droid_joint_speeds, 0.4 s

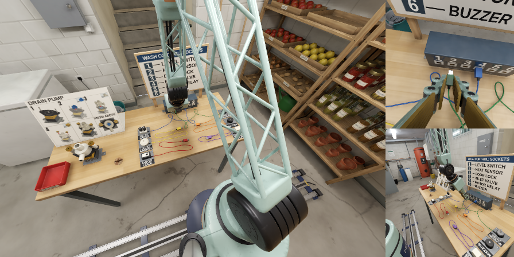R joints -12 38 137 14 -25 -3, 702 107 71, 48 0 -87, 0 -100 1, 17. Torso joints 144. Camera 50 189 744, 56 -18 -81, -30 -95 0

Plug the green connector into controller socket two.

[0.00, 0.03, -0.02, 0.01, -0.02, 0.00, 1.00, 0.000]
